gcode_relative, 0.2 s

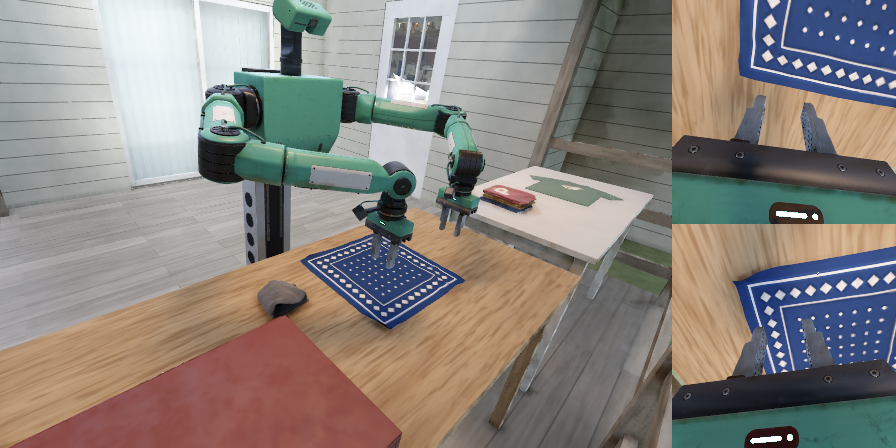R 646 -114 958, -2 0 -100, -100 2 2, 40. L 649 192 957, -2 1 -100, -100 0 2, 40. Base. Camera 1084 -690 1391, -66 61 -44, 65 75 7

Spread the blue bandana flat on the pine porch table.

T1 G91 G1 X28.0 Y-11.5 Z-36.4 A-0.1 B0.4 C0.0 S40.2
T2 G91 G1 X28.6 Y3.2 Z-37.7 A-0.2 B0.2 C-0.2 S39.8
